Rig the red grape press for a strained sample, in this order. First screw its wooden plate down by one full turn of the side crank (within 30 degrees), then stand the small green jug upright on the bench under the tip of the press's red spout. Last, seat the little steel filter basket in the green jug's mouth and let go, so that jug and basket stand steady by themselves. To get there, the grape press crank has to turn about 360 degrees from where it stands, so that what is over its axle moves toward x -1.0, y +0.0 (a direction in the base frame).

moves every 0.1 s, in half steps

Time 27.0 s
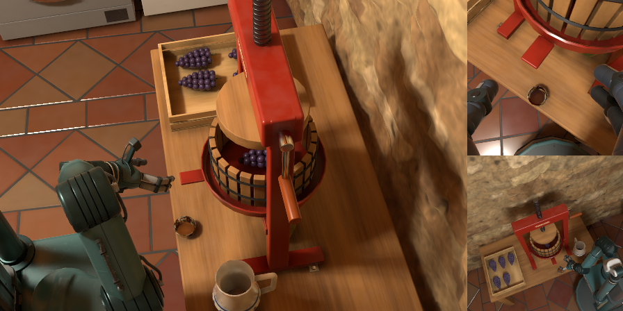C555 R440813456558567547571488430076t500454622i510545623m490544623e427734392

R499540497e500542500
R501538498e501540498
R501534498e503538497
R499528497e504534495
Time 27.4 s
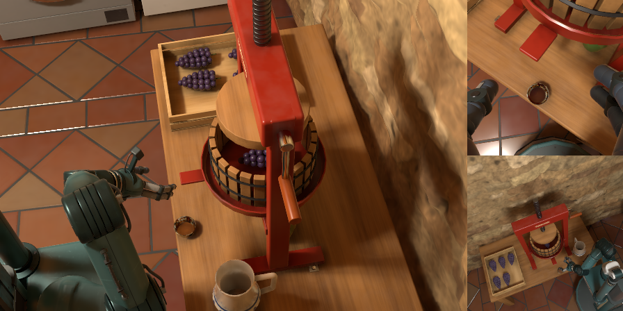C555 R440821456558567547571488430076t500454622i510545623m490544623e427743392

R499520497e501526496
R501514498e501516498
R501508498
hold
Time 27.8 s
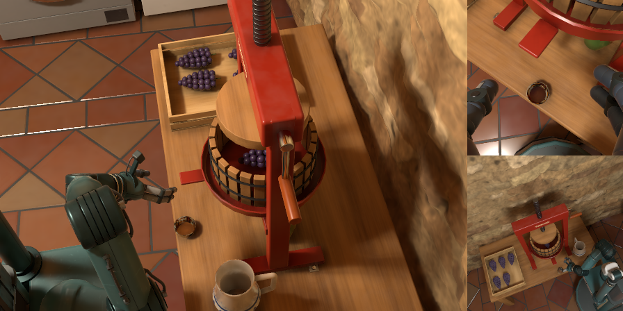C555 R440823456558567547571488430076t500454622i510545623m490544623e427747391

hold
R499502497
R499510497e500510500
R498520499e500520500
R500528500e502530501
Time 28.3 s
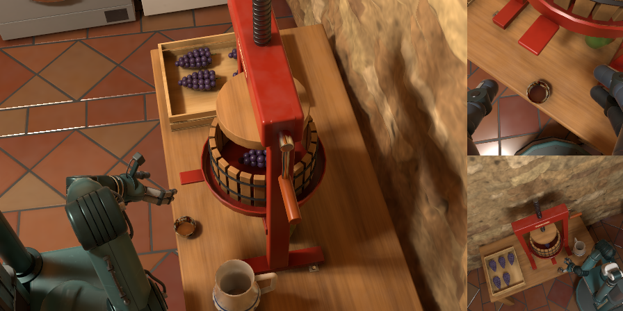C555 R440826456558567547571488430076t500454622i510545623m490544623e427749391

R501536498e502538501
R501546498e499544502
R499554497e496546505
R499550497e496544505
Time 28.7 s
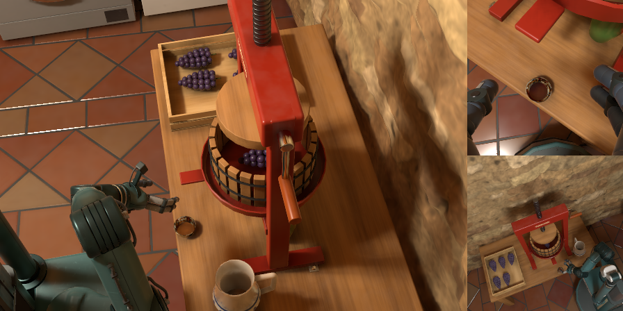C555 R440836456558567547571488430076t500454622i510545623m490544623e427759392

R500542500e499540502
R500540500e499540502
R501538498e500540500
R499538497e500540500
